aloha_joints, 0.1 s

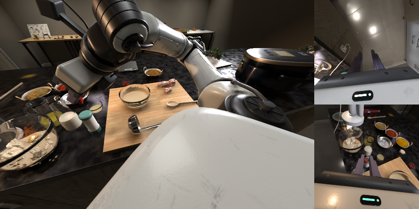R joints 98 56 -62 139 -105 89 64, 443 -152 220, 71 22 -67, 30 -95 1, 18. L joints 110 82 -69 128 97 -115 73, 348 393 194, 30 18 -94, -49 87 1, 36. Torso joints 352. Base. Head -58 42. Camera 115 -71 408, 39 -63 -67, -85 -53 0
[1.914, 1.434, -1.209, 2.228, 1.698, -2.009, 1.271, 0.28, 1.703, 0.979, -1.088, 2.419, -1.838, 1.558, 1.110, 0.14, 0.352, 0.000, 0.000, 0.000, -1.010, 0.734]

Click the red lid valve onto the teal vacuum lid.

[1.914, 1.434, -1.208, 2.228, 1.699, -2.008, 1.271, 0.28, 1.696, 0.865, -1.096, 2.381, -1.859, 1.532, 1.097, 0.00, 0.352, 0.000, 0.000, 0.000, -1.007, 0.735]
